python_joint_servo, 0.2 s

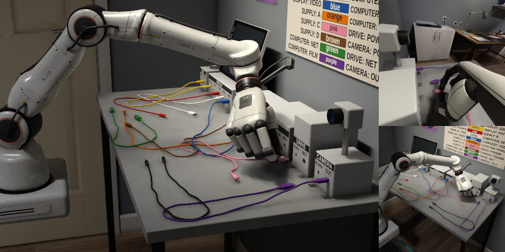R joints 18 33 74 -69 83 108, 684 -375 837, 34 -24 -91, -60 -80 -1, 0, tips 26 53 154, 31 80 156, 9 64 89, -14 61 79, -31 59 72. Torso joints 290. Base. Camera 186 -1503 1327, 23 92 -31, 97 -24 -1
arm.servo_j([0.312, 0.583, 1.291, -1.212, 1.456, 1.892])
arm.gripper.move(0.000)
arm.move_thumb(0.026, 0.053, 0.154)
arm.move_index(0.031, 0.080, 0.156)
arm.move_middle(0.009, 0.064, 0.089)
arm.move_ring(-0.014, 0.061, 0.079)
arm.move_little(-0.031, 0.059, 0.072)
torso.move(0.290)
base.move(0.000, 0.000, 0.000)

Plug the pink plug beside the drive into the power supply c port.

arm.servo_j([0.330, 0.504, 1.399, -1.157, 1.279, 1.850])
arm.move_thumb(0.028, 0.072, 0.144)
arm.move_index(0.030, 0.062, 0.145)
arm.move_ring(-0.015, 0.061, 0.078)
